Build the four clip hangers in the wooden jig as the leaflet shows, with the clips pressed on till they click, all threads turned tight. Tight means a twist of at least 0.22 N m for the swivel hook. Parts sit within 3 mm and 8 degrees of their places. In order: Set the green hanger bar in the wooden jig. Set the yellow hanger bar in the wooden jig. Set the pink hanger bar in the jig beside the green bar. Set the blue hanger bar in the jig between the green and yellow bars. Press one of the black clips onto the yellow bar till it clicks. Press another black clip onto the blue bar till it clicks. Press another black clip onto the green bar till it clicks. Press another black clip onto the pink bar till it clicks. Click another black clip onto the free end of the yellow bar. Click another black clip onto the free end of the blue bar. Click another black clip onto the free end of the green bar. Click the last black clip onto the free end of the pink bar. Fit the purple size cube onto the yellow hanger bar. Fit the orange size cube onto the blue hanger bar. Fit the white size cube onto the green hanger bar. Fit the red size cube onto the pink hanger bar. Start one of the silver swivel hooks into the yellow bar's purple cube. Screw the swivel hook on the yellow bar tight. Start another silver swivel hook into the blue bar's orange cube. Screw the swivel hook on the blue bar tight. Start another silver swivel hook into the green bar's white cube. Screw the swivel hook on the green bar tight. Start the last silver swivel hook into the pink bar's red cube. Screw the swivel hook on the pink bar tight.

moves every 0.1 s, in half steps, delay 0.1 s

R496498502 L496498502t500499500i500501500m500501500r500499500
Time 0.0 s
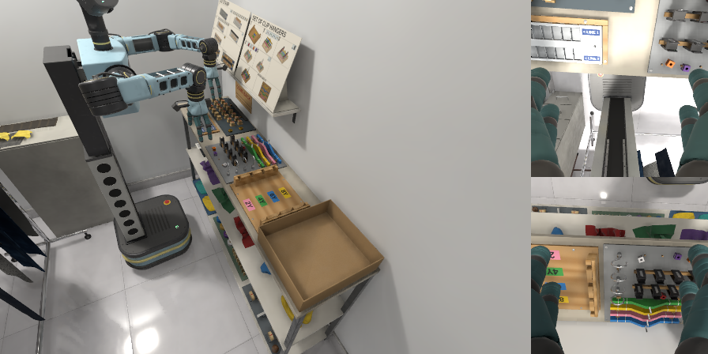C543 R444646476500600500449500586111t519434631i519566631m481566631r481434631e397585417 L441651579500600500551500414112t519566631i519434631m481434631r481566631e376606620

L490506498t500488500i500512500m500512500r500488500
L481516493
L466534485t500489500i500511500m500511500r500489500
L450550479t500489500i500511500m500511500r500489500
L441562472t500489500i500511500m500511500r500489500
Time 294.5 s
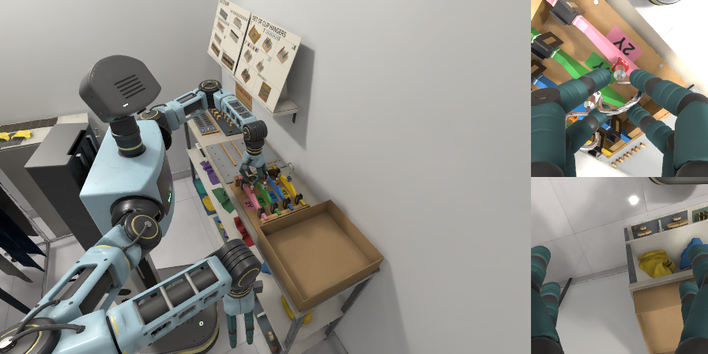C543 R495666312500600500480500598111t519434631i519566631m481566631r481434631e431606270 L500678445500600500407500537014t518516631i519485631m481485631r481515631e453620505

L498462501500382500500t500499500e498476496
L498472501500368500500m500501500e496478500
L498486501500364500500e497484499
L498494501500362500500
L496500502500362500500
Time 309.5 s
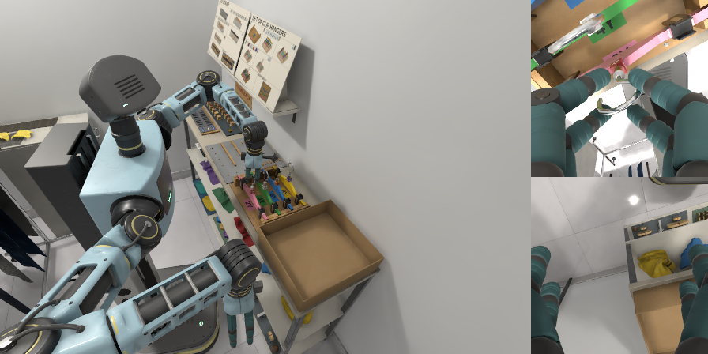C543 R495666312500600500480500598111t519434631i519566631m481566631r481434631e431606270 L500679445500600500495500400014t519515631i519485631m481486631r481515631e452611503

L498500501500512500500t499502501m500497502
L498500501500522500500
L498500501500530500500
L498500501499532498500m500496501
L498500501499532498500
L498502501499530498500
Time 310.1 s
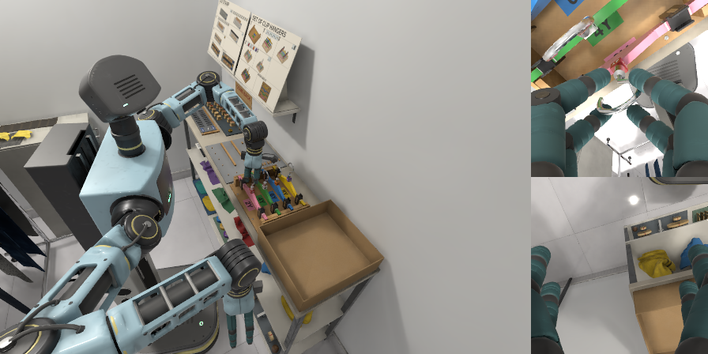C543 R495666312500600500480500598111t519434631i519566631m481566631r481434631e431606270 L500679445500600500478500402014t519515631i519485631m481486631r481515631e452612503

L498502501500520500500m500495501
hold
hold
hold
L498498501498476501500m500495501
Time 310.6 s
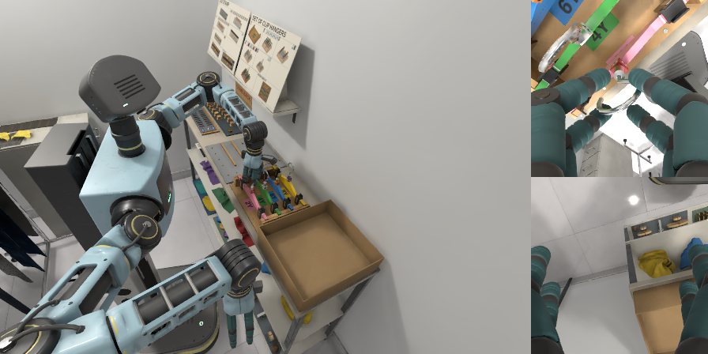C543 R495666312500600500480500598111t519434631i519566631m481566631r481434631e431606271 L500679445500600501468501405014t519515631i519485631m481486631r481515631e452612503

L498492501498452501500
L498478501499456498500m500495501e495482498
L497462499m500498500
L499446494500502500500t501499500m500502500
L503438488500518500500t501505499i500494500m500497499r500507500
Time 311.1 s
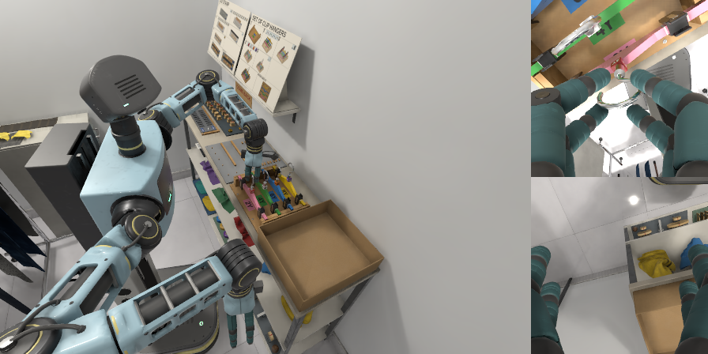C543 R495666312500600500480500598111t519434631i519566631m481566631r481434631e431606270 L500676445500600500490500400016t518517632i519485631m481481632r481515631e452610503

L507438477500530500500t501517500i500482500m500485500r500519501
L511444466500538500500t500528500i500471500m500473500r500529501
L514450458500542500500t500531500i500467500m500468500r500533500
L515452456500544500500
L515452456500544500500r500514499
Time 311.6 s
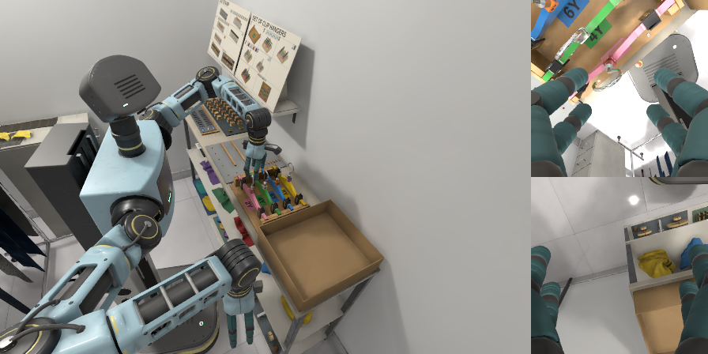C543 R495666312500600500480500598111t519434631i519566631m481566631r481434631e431606270 L503663439500600500469500405065t519542632i519461632m481460632r481539632e455605498

L515452456500544500500
L514458458500540500500m500498499
L511464462500536500500
L508476470500528500500
L506488480499520498500
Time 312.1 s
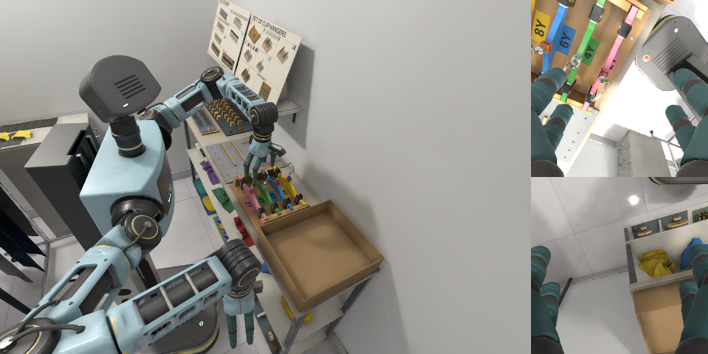C543 R495666312500600500480500598111t519434631i519566631m481566631r481434631e431606270 L507653429500600501440500420089t519553631i519447632m481447631r481553631e461602490

L502496490497512499500
hold
hold
hold
hold
